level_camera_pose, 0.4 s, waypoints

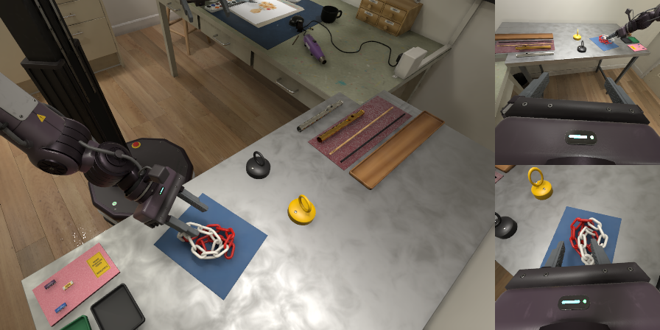R -87 533 264, 71 68 -16, -22 0 -97, 50. L -104 374 885, 38 40 -84, -91 -1 -41, 110. Camera 598, 3 79 62, 100 -4 0
R478633316571568484478500403050 L474594471538540416409499459110

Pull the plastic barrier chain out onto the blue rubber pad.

R468617318571568484478500402050
